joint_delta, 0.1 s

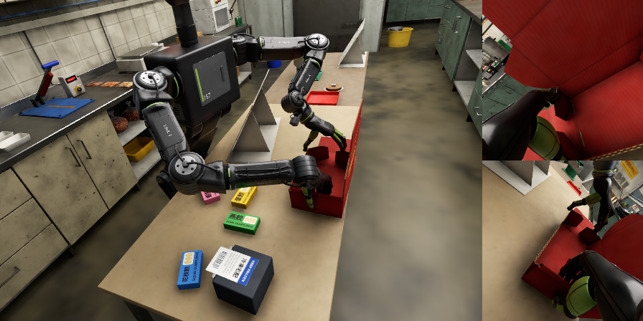R joints 59 27 -71 72 96 -65 -70, 503 -67 822, 7 2 -100, -20 98 0, 25, tips 15 23 124, 21 64 125, 4 64 125, -13 62 122, -28 60 109. L joints 84 40 -114 121 32 -83 116, 441 163 858, 4 1 -100, -94 -34 -4, 96, tips 15 21 118, 21 -115 119, 4 -116 120, -12 -115 117, -29 -113 96. Torso joints 437. Base. Camera 782 -686 1455, -55 62 -56, 80 59 -14

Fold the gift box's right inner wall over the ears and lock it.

R500500500499500500500486t500504499i500498500m500498499r500499500l500500500 L486494491498473496511500t500500500i500500500m502501501r500499500l500499500 B500500500
